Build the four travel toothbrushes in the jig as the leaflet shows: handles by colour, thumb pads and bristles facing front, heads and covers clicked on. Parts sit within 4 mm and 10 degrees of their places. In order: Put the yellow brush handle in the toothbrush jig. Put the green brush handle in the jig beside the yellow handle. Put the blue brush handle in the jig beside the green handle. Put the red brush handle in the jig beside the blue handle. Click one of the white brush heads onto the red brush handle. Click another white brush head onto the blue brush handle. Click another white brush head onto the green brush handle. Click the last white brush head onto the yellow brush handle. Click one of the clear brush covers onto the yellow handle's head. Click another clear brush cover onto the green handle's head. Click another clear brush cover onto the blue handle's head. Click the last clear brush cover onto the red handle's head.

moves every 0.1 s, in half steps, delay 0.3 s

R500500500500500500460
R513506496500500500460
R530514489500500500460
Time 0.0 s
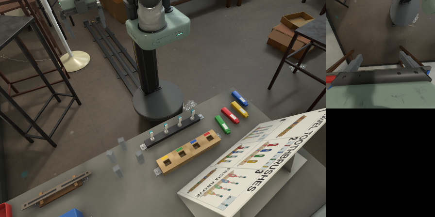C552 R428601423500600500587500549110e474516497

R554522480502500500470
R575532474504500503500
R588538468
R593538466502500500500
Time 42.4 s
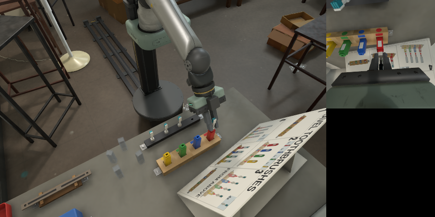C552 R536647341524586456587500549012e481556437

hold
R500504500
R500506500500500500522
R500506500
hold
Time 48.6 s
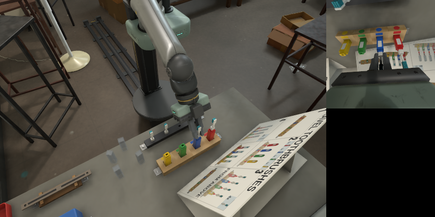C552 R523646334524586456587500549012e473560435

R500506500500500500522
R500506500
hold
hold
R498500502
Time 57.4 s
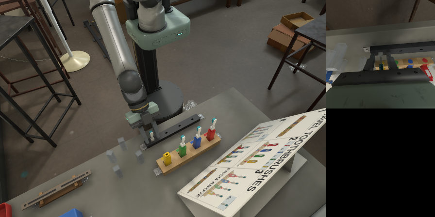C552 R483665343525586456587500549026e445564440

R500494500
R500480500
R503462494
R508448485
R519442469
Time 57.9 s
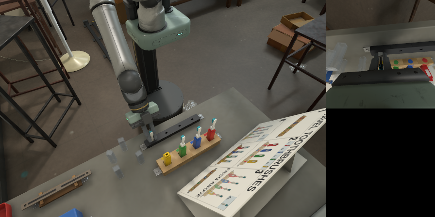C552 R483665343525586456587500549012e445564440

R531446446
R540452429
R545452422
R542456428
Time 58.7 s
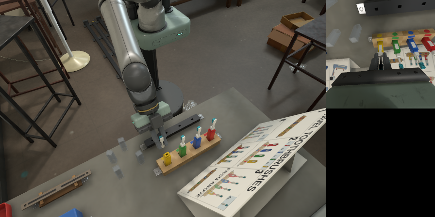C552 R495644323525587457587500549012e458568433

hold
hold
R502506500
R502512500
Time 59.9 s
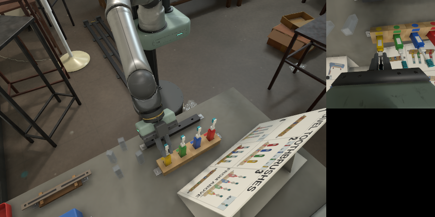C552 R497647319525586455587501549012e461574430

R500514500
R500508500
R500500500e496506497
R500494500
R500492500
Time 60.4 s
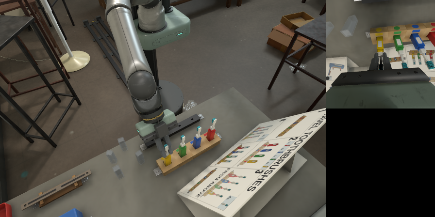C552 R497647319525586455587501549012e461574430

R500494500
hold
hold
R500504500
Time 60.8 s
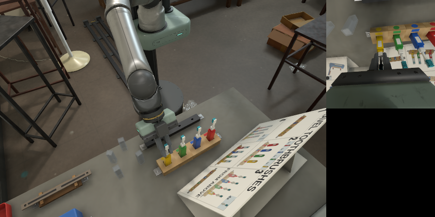C552 R497646319524586456587500549012e461574430

R500508500500500500522
hold
hold
hold
R498500502500500500506
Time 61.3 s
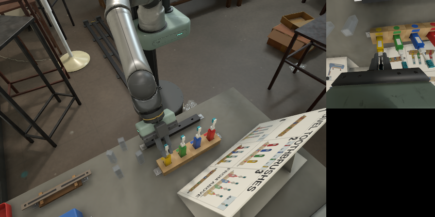C552 R497647319525586456587500549012e461574430

R492496515
R481490527
R466488533500496500500
R452496531500492500500
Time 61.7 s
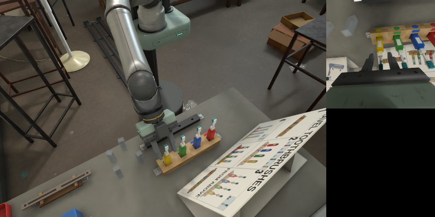C552 R497647319525586456587500549040e459573431

R433510516502484500500
R421522497502478500500
R427528486500480498500
R445522487500484498500
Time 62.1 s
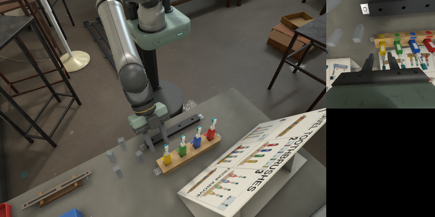C552 R488645326526586457585501553040e450570435

R471512491
R490504496
hold
hold
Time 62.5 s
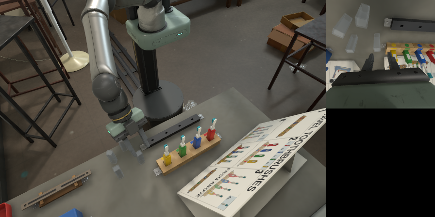C552 R474650324532587462577500564040e443580433

R500510500
R502522500
R500536500500502500500
R500542500500504500500
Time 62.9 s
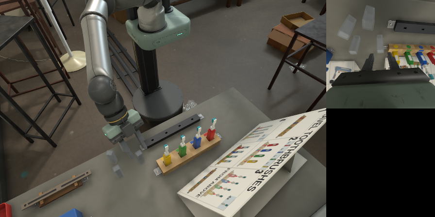C552 R474651323532587462577500564040e443580433

R500536500500504500500
R500524500
R500510500
hold
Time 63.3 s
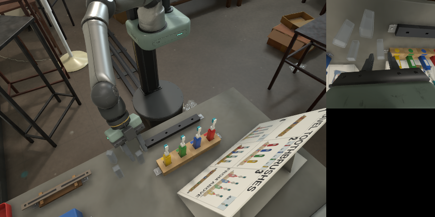C552 R474657323532587461578500563040e443582432

R500500500
R500500500500500500460
hold
hold
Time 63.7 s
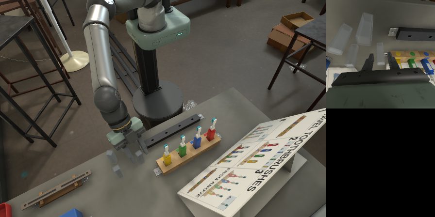C552 R474661323531587461578500562040e443584432

hold
R500496500
R500478500
R506456501500502500500
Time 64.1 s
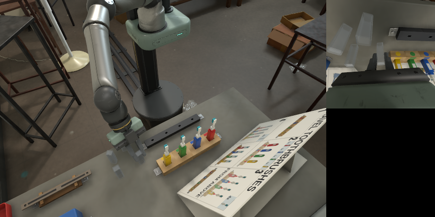C552 R474661323531587461578500562020e443584432

R520434501500506500500e508460511
R538420504500508500500
R548414506500508500500
R552412504500508500500
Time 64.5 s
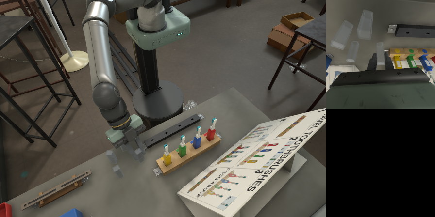C552 R475654324531587461579500561021e444578433

R552412504500510500500
R550416502500510500500
R548430492500508500500
R542450478500508500500
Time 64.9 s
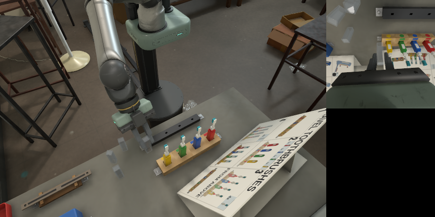C552 R485635324528586458583500556021e451565436

R531472473500506500500
R519490473500504500500
R509500483
R503500494
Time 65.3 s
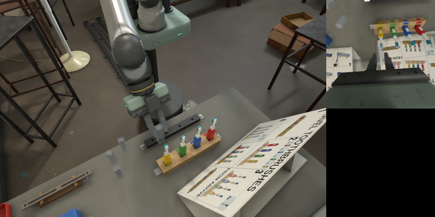C552 R495621322525586457586500550021e461563435

hold
hold
R500506500
R500512500
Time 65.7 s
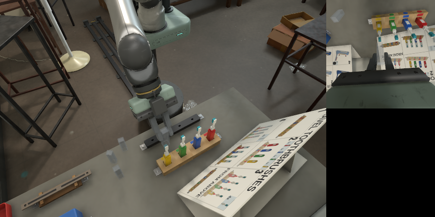C552 R497620319525586456587500549021e463566433

R500520500
R500528500
R500540500
R500550500
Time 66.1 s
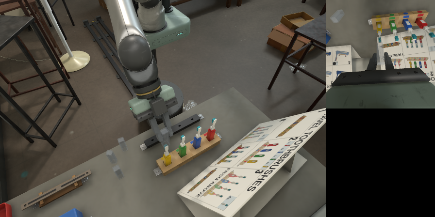C552 R497622319525586456587500549021e463566433

R500552500
R500550500e491520492
R500540500e491518494
R500530500
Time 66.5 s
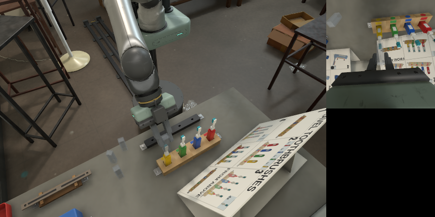C552 R497630319525586456587500549021e462568432

R500522500
R500520500
hold
hold
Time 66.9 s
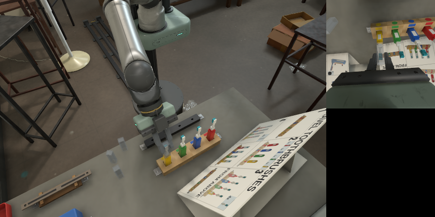C552 R497640319525586456587500549021e460572431

R500508498
R500504500
R500498500
R500494498
hold
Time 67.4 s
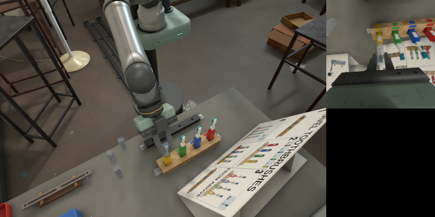C552 R497640319525586456587500549021e460572431

R500496500
hold
hold
R500502500
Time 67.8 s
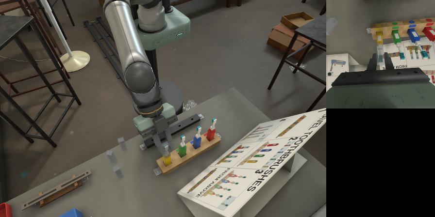C552 R497639319525587457587500549021e461572431

R500506500500500500519
hold
hold
hold
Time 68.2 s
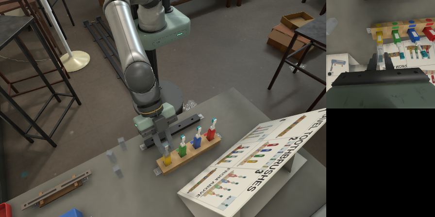C552 R497640319525586456587500549025e461572431

R500498500
R497488506
R492476513
R485462520
R478458521
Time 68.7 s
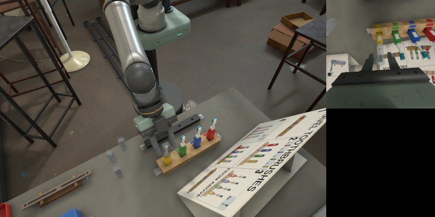C552 R497639319525586456587500549040e460571431

R465472515498498500500
R453494501
R437520486496498497500
R427538476495496495500
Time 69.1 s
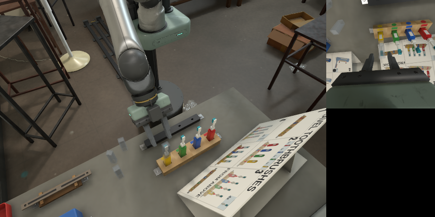C552 R492631323525586456587500550040e456564436

R418548471495496495500
R418550467494496497500
R418552467494496497500
R420550469494496497500
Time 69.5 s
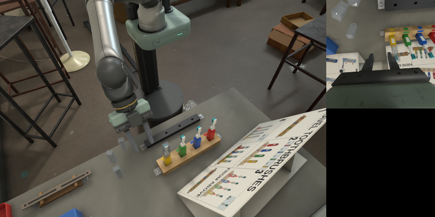C552 R476638319528584454586500552040e448573434

R437540476494498497500
R458528483
R477514490498500500500
hold
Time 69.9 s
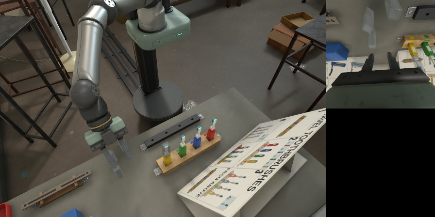C552 R459649312532581451584500554040e444589430

hold
hold
R500510500
R500522500
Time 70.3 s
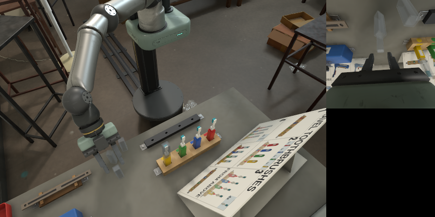C552 R457650311532581451584500554040e444593429

R500536500500502500500
R500542500
R500536500500502500500
R500524500500502500500
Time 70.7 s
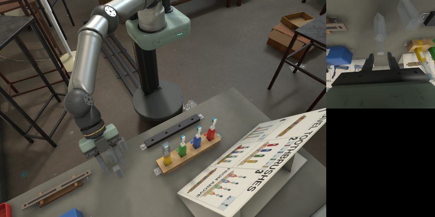C552 R457655311532581451584500554040e444595429

R500512500
hold
hold
R500498500500500500460
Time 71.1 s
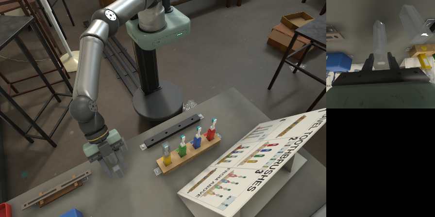C552 R457661311531581450585500553040e443597429

hold
R500500500
hold
R500498500
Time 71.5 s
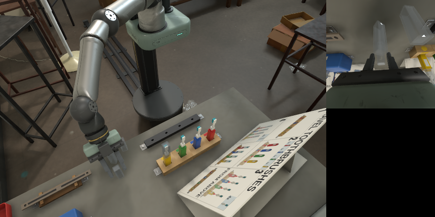C552 R457661311531581450585500553021e443597429

R504478501
R512458504e492472511
R534446516
R557442525500502500500
R576442532
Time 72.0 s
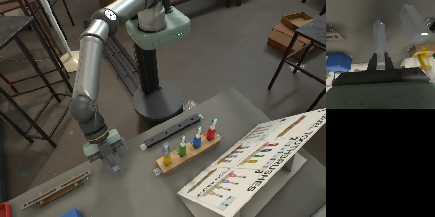C552 R457657311531581450585500553021e443594430

R579444535
R581446537500502500500
R583444538
R583444536
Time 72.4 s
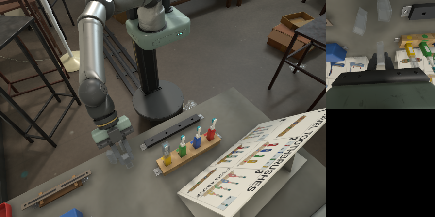C552 R471645317530581449585500552021e443576435

R582446533502502498500
R581446535
R582446533e537450520
R572454516e539470508
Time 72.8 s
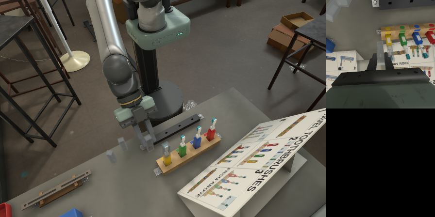C552 R489633325530581449586500551021e450560440

R559466495500502500500e539490496
R542482480
R524492476
R511498483
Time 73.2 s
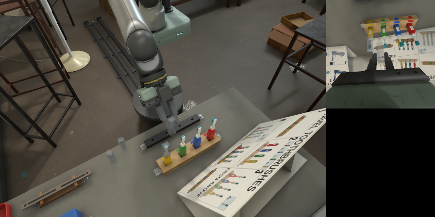C552 R504623330530581449587500550021e457553443

hold
hold
hold
R500506500
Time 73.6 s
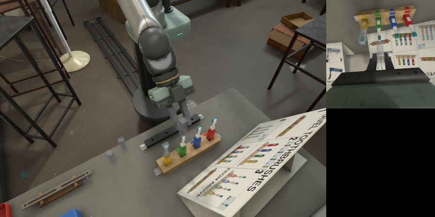C552 R510620326529581449587500549021e462555440

R498512500
R498520498
R500528500
R502540500
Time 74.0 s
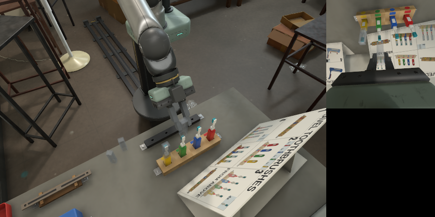C552 R510621326529581449587500549021e462556439

R500550500
R500554500
R500550500
R500540500
